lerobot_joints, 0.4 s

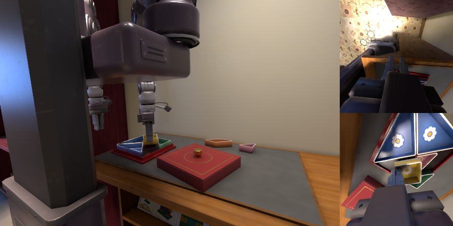R joints -52 54 33 95 3 -1 -79, 256 62 83, 0 0 -100, 78 63 0, 3. L joints 48 42 43 112 1 -16 36, 214 360 116, 0 0 -100, 99 -10 0, 16. Torso joints 886. Base. Camera -289 -400 300, 83 53 -15, 54 -84 -4
{"right_j1.pos": -52.0, "right_j2.pos": 53.8, "right_j3.pos": 32.6, "right_j4.pos": 95.0, "right_j5.pos": 2.6, "right_j6.pos": -1.4, "right_j7.pos": -79.5, "right_grip.pos": 3, "left_j1.pos": 47.7, "left_j2.pos": 41.6, "left_j3.pos": 42.5, "left_j4.pos": 111.7, "left_j5.pos": 0.6, "left_j6.pos": -16.1, "left_j7.pos": 35.7, "left_grip.pos": 17, "t1.pos": 886.4, "forward.pos": 0.0, "left.pos": 0.0, "turn_left.pos": 0.0}

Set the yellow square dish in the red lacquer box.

{"right_j1.pos": -51.8, "right_j2.pos": 54.1, "right_j3.pos": 31.9, "right_j4.pos": 96.1, "right_j5.pos": 4.6, "right_j6.pos": -2.1, "right_j7.pos": -81.6, "right_grip.pos": 0, "left_j1.pos": 47.4, "left_j2.pos": 41.6, "left_j3.pos": 42.7, "left_j4.pos": 111.8, "left_j5.pos": 0.6, "left_j6.pos": -16.3, "left_j7.pos": 36.1, "left_grip.pos": 17, "t1.pos": 886.4, "forward.pos": -0.1, "left.pos": -0.1, "turn_left.pos": 0.0}
